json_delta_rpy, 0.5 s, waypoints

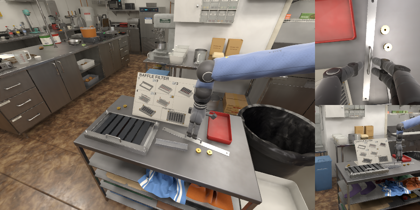R 640 -302 64, 0 0 -100, -79 61 1, 22, tips 0 -23 177, 15 22 178, -15 22 178. Head -9 35. Camera 143 -20 634, 80 -12 -58, -15 -99 0

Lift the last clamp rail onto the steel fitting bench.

{"arm": {"position": {"x": 4.9, "y": 53.5, "z": 43.2}, "rotation": {"roll": -0.1, "pitch": 0.3, "yaw": -0.1}, "thumb": {"thumb_x": 0.0, "thumb_y": -0.2, "thumb_z": -0.9}, "index": {"index_x": 0.0, "index_y": 0.3, "index_z": 0.1}, "middle": {"middle_x": 0.0, "middle_y": -0.2, "middle_z": 0.0}}}
